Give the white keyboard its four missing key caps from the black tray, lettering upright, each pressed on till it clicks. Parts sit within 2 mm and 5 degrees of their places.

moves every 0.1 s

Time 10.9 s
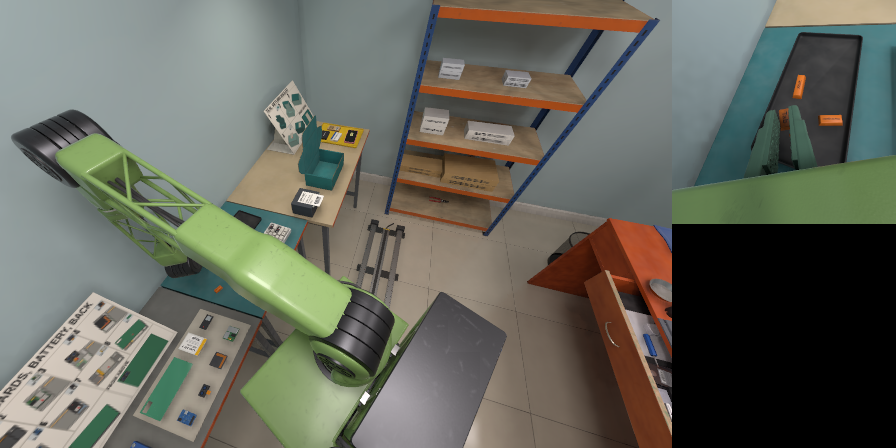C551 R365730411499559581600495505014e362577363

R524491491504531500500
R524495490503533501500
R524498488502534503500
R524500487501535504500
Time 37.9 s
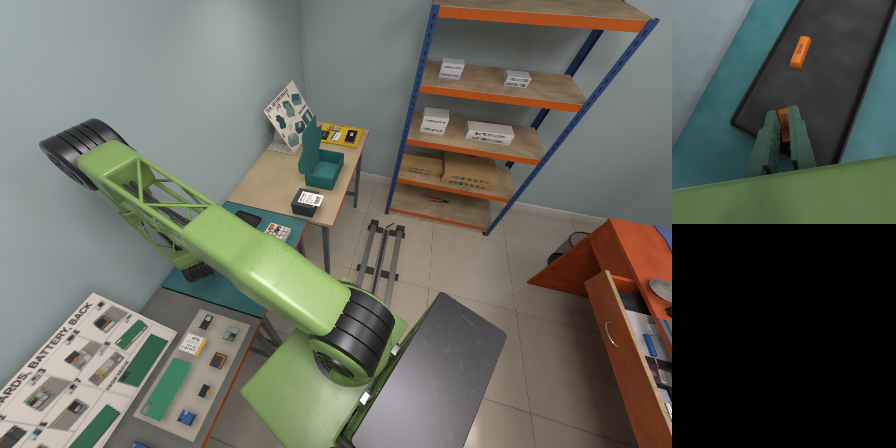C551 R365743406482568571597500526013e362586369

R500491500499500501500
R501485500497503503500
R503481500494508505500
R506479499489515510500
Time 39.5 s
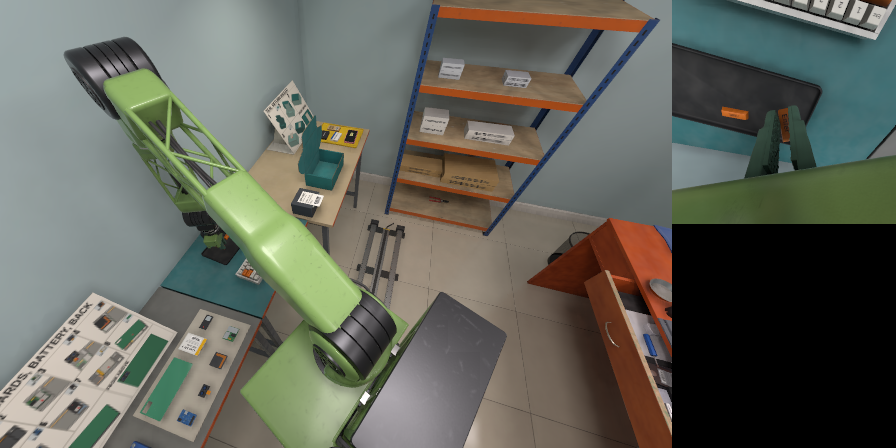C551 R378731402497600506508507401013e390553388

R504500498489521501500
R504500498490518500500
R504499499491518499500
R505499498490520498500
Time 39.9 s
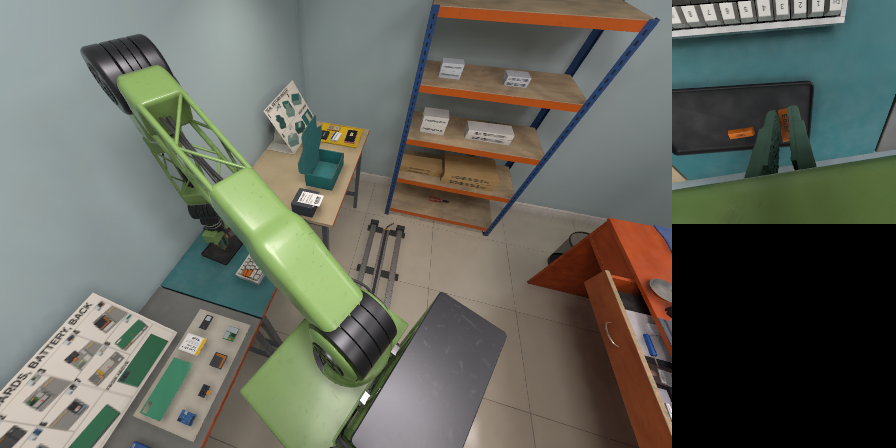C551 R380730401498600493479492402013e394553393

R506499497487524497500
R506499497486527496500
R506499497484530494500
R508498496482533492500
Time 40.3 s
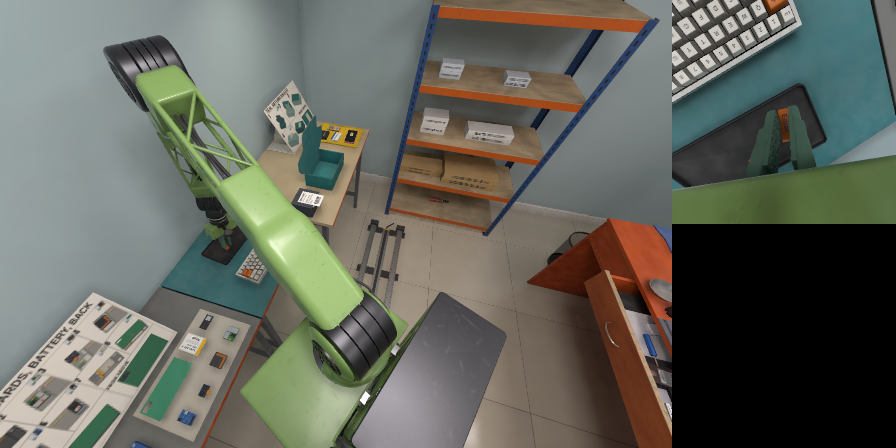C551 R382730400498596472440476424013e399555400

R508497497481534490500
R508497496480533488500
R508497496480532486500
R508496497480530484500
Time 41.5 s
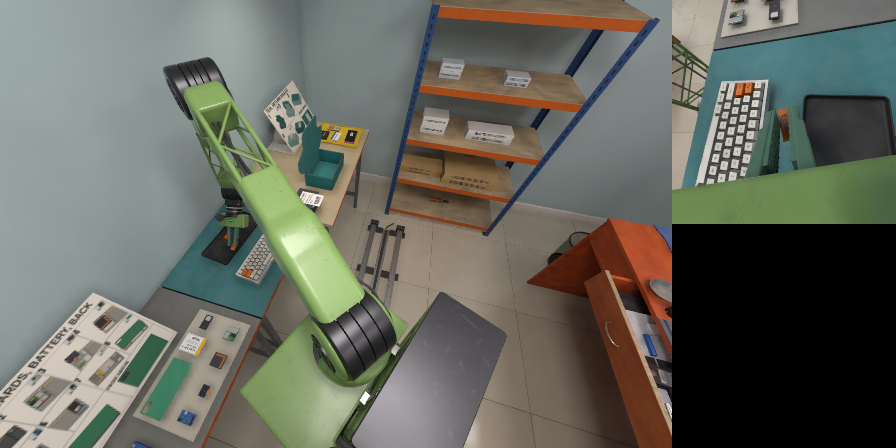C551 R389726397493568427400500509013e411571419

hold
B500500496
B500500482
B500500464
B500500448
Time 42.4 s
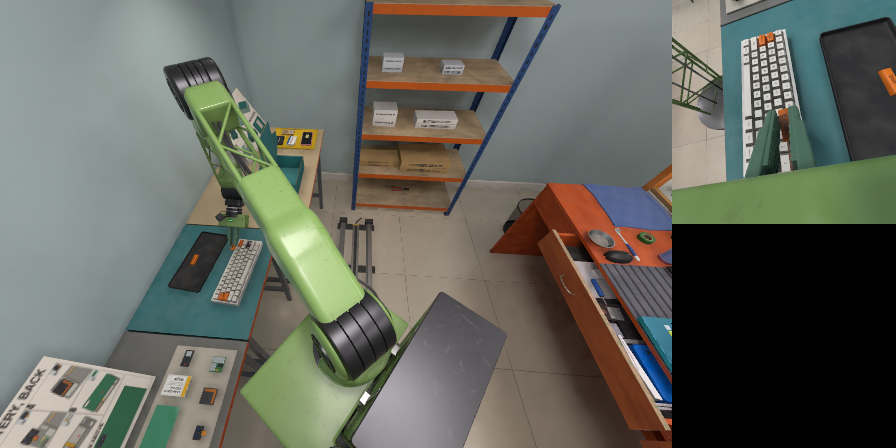C551 R389726397493568427400500509013e411571419

B500499477
hold
hold
hold
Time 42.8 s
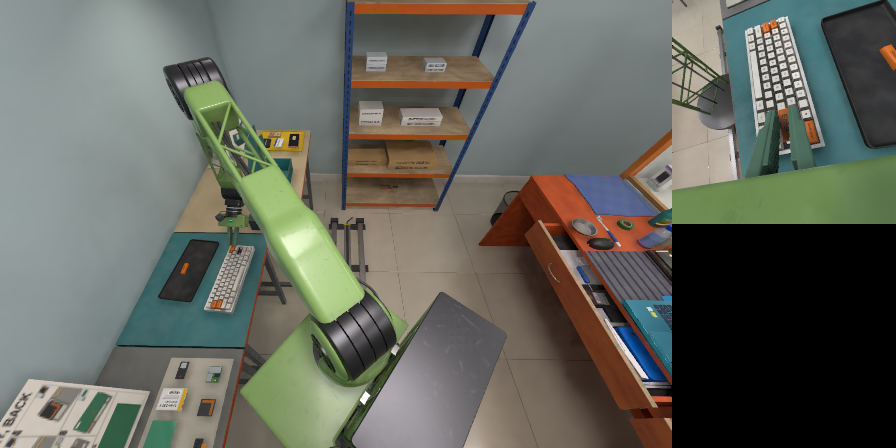C551 R389726397493568427400500509013e411571419

hold
hold
R500501500
R501503501
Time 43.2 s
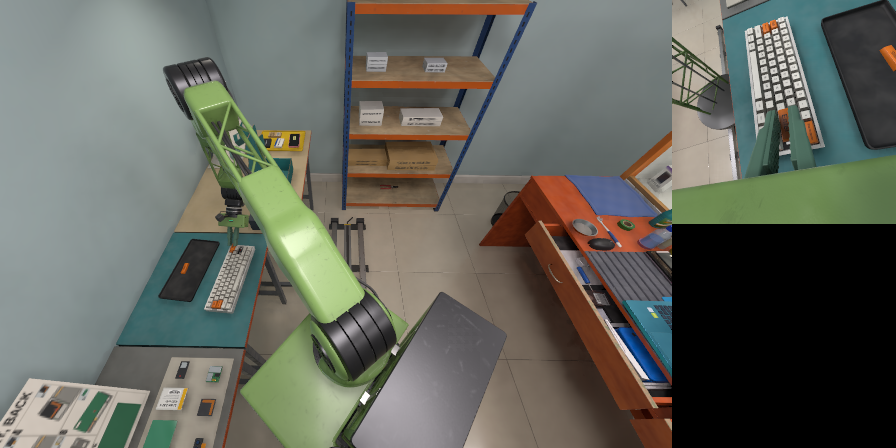C551 R389727397493568427400500509013e411571419

R502507502
R504511503
R504513503500499500500
R504513503
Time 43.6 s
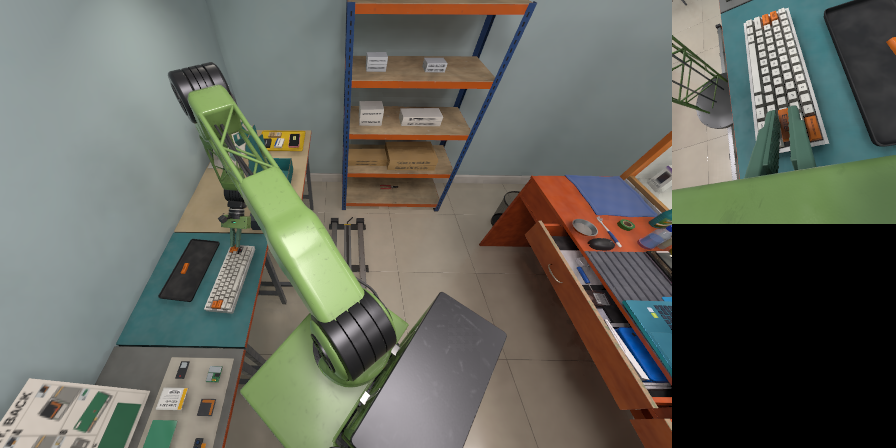C551 R390731398494568427400500509013e411575421

R504511503
R503509503
R502505502
R501503500
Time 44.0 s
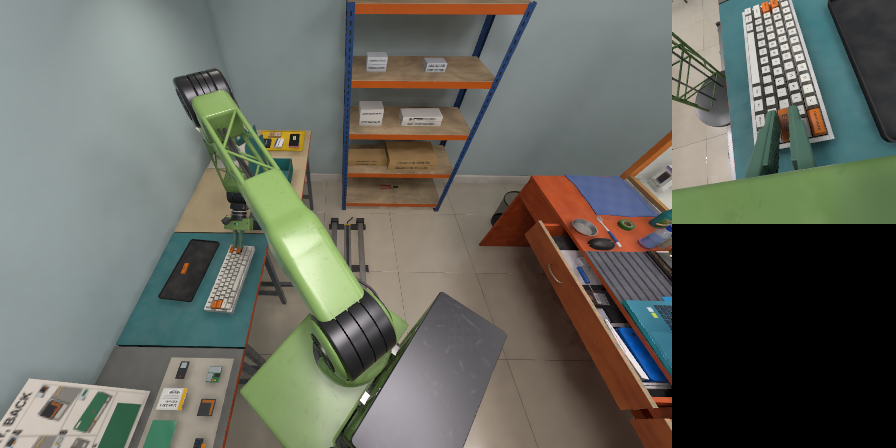C551 R392735399494568427400500508013e412579422

R500501500
hold
hold
hold
hold
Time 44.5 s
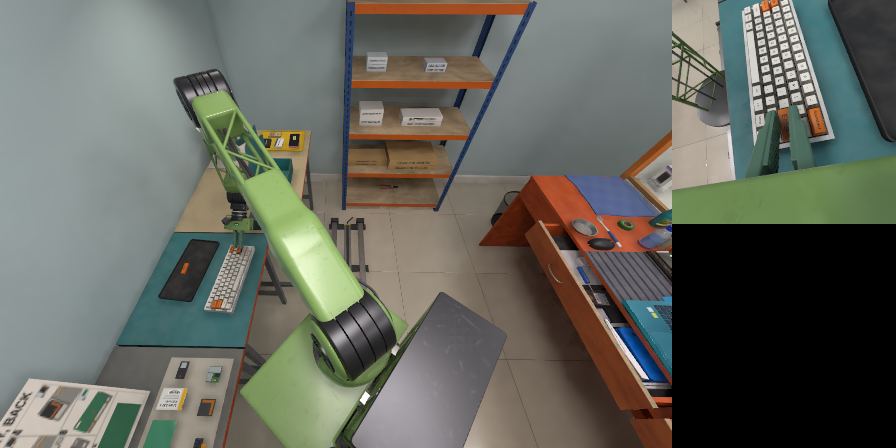C551 R392735399494568427400500508013e412579423

R500503500
R499507499499499500500
R499508499
R500506499500500500515
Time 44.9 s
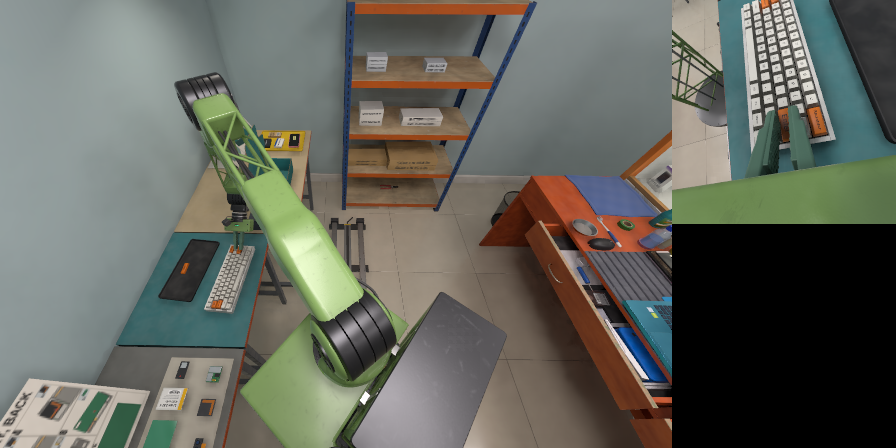C551 R392737399495568427400500507013e411582423

R500502500500500500506
R500501500500500500500
hold
R500500500
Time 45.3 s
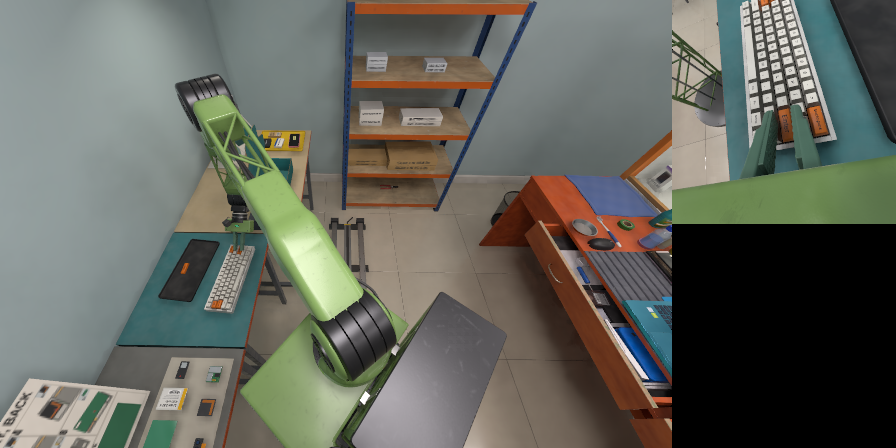C551 R391738399494568427400500508019e411582423

R500499500
R500497500500500500481
hold
hold
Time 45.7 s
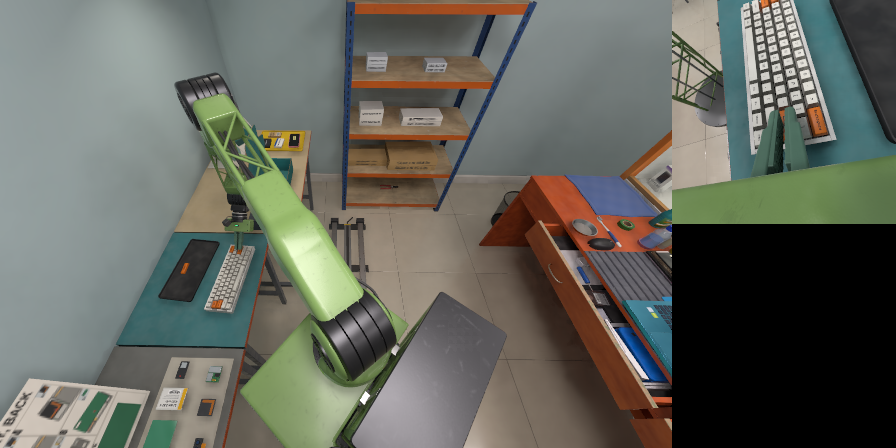C551 R391737399494568427400500508000e411582423

hold
R500501499
R500504499
R500507499
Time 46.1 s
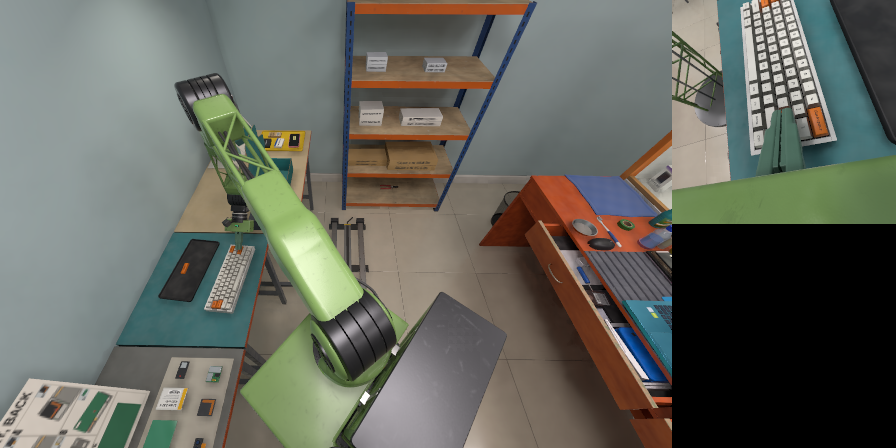C551 R391738398494568427400500508000e411582423

R500507500
R499506500
R499506500
hold
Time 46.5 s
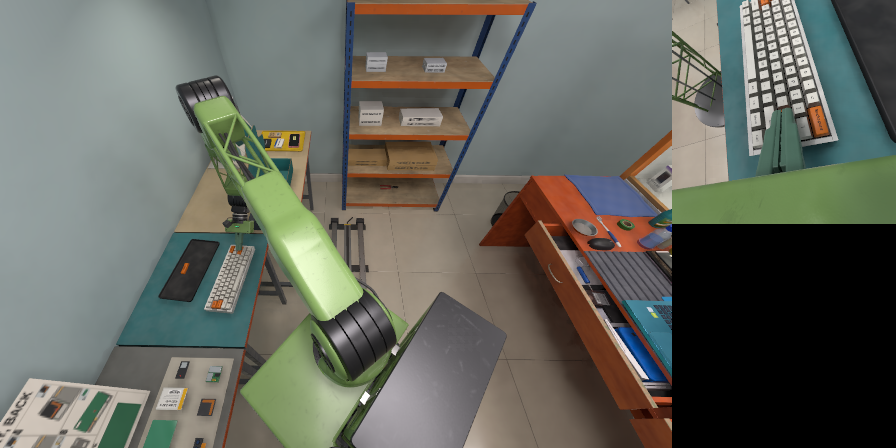C551 R391739399495567426400500508000e410584424

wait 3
R499502500
R500496499501500500540
R502486497501500500540
R506476494500500500540
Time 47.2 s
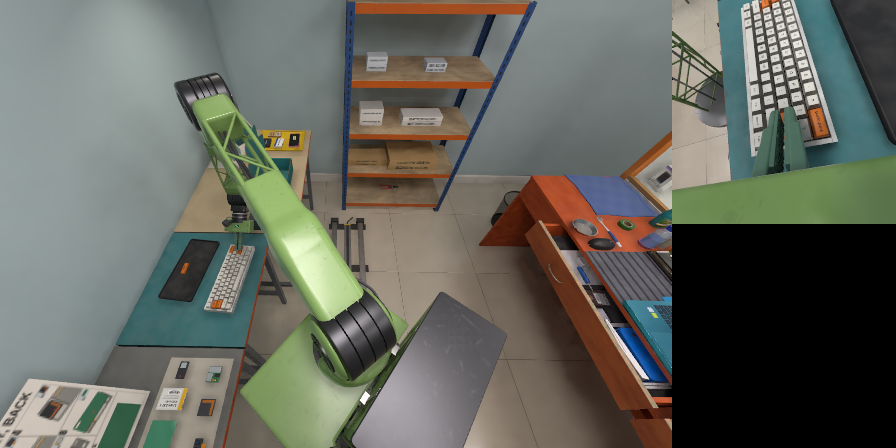C551 R392736398495568427400500508011e411580422

R510470490500500500540
R513467488500500500540
R515465485500500500540
R516466484500500500540
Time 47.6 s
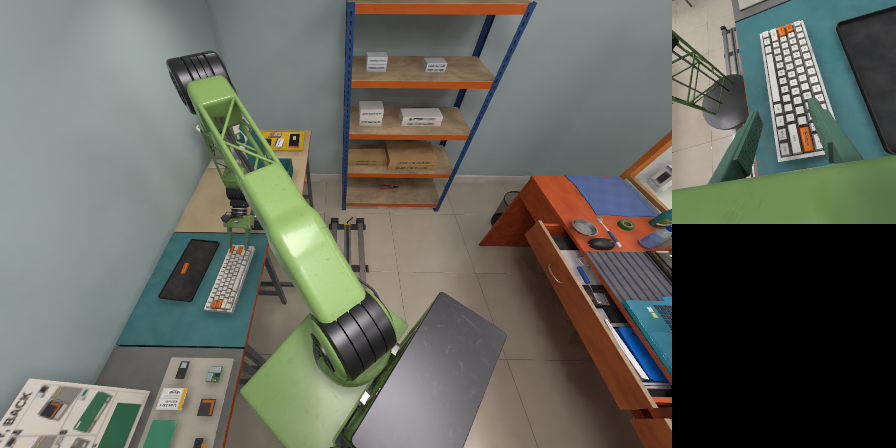C551 R397722393494568427400500508067e415566419

R515469485500500500537
R513473486
R510480490
R507487493
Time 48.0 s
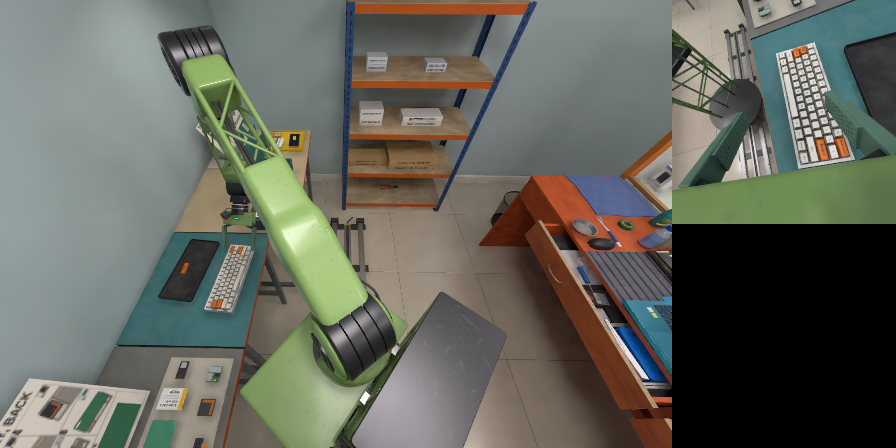C551 R403710387494568427400500508104e419554415

R504494497
hold
hold
hold
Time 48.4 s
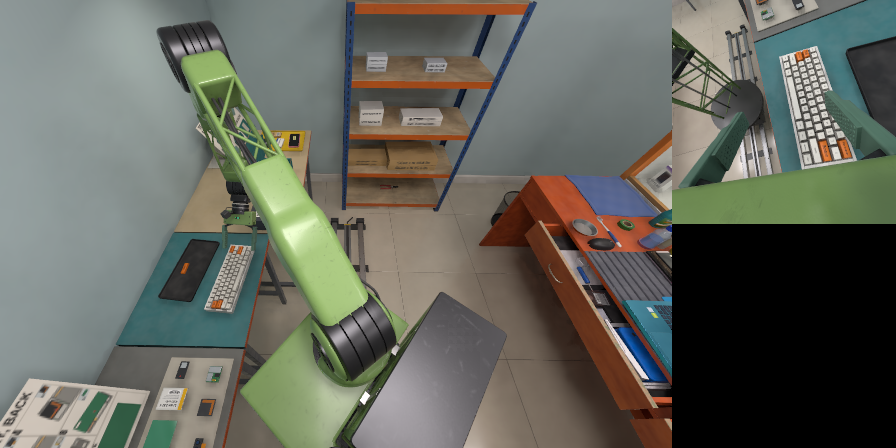C551 R404709386494568427400500508104e420552415

hold
hold
hold
hold
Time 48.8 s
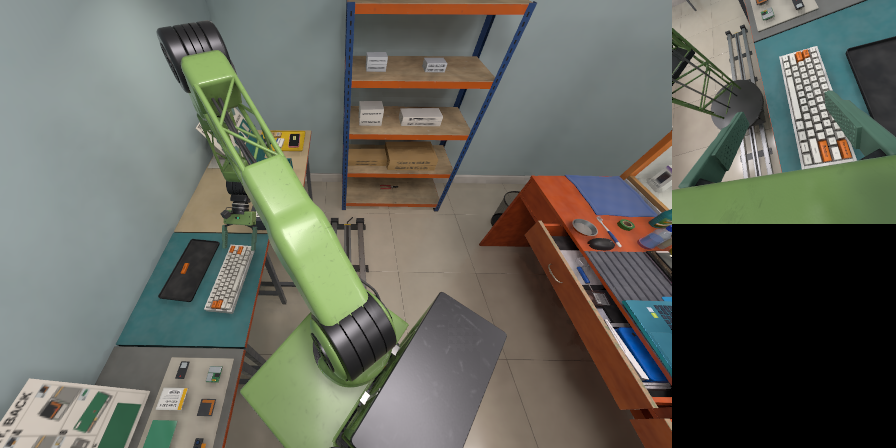C551 R404709386494568427400500508104e420552415

hold
hold
hold
hold
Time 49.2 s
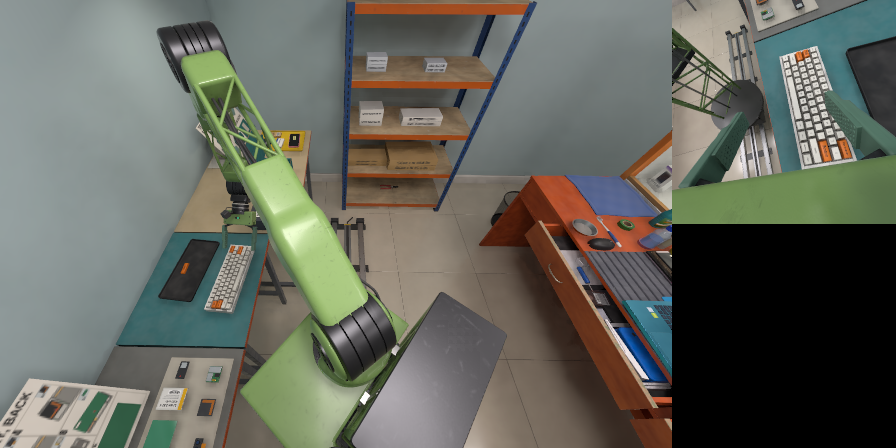C551 R404709386494568427400500508104e420552415

done
